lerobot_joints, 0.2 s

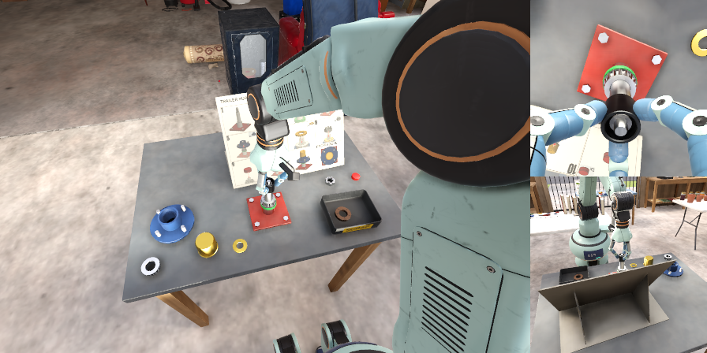R joints -12 13 105 -3 52 -68, 434 92 147, 1 0 -100, 14 99 0, 26, tips 0 -20 146, 20 11 146, -18 10 146. Torso joints 228. Base. Camera 50 193 650, 62 -15 -77, -23 -97 0
{"j1.pos": -11.9, "j2.pos": 13.2, "j3.pos": 105.2, "j4.pos": -2.7, "j5.pos": 51.7, "j6.pos": -68.2, "grip.pos": 19, "thumb_x.pos": 0.0, "thumb_y.pos": -19.9, "thumb_z.pos": 145.6, "index_x.pos": 19.8, "index_y.pos": 11.4, "index_z.pos": 145.9, "middle_x.pos": -18.1, "middle_y.pos": 10.4, "middle_z.pos": 145.7, "t1.pos": 227.5, "forward.pos": 0.0, "left.pos": 0.0, "turn_left.pos": 0.0}

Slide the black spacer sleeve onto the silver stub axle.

{"j1.pos": -11.8, "j2.pos": 15.4, "j3.pos": 106.8, "j4.pos": -2.9, "j5.pos": 47.8, "j6.pos": -68.0, "grip.pos": 8, "thumb_x.pos": 0.0, "thumb_y.pos": -0.4, "thumb_z.pos": 135.5, "index_x.pos": -6.9, "index_y.pos": -2.9, "index_z.pos": 129.9, "middle_x.pos": 7.1, "middle_y.pos": -4.2, "middle_z.pos": 129.5, "t1.pos": 227.5, "forward.pos": -0.1, "left.pos": -0.1, "turn_left.pos": 0.0}
